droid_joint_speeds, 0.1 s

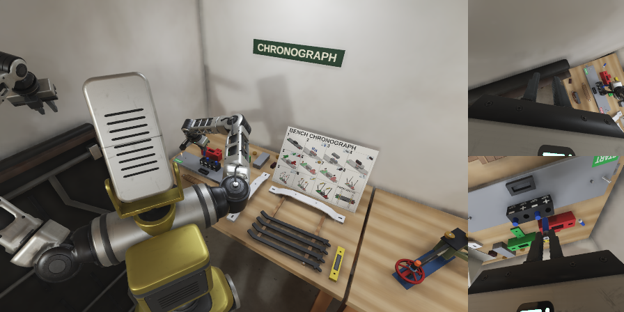R joints 105 31 -124 71 -98 69 -78, 610 -307 145, 30 -35 -89, 85 52 8, 13. L joints -29 145 62 74 114 -84 33, 518 236 539, 57 0 -82, 0 -100 0, 26. Torso joints 431. Base. Camera -395 -17 886, 72 -34 -61, -43 -90 -1

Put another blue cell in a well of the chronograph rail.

[-0.28, -0.28, -0.01, -0.45, -0.02, -0.04, -0.11, 0.92, 0.01, 0.00, 0.00, 0.01, 0.00, -0.01, 0.01, 0.76, -0.001, 0.000, 0.000, 0.00]
